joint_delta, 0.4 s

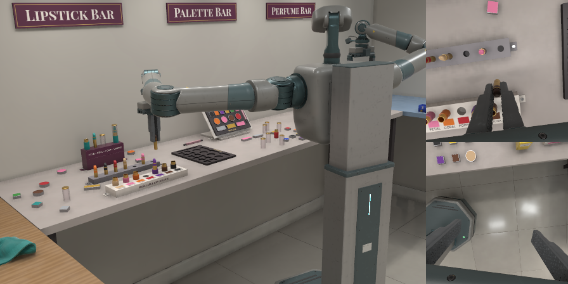R joints 161 80 -131 120 -65 110 -139, 381 -475 308, 0 0 -100, 0 -100 0, 128. L joints 101 87 -94 103 -88 97 32, 459 602 145, 1 0 -100, 26 -97 0, 13. Torso joints 687. Base. Camera -1314 1193 622, 87 -42 -26, -45 -89 -3

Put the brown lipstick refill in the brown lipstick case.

R500497500498501500499500 L504614516614506526502487 T498 B500500500
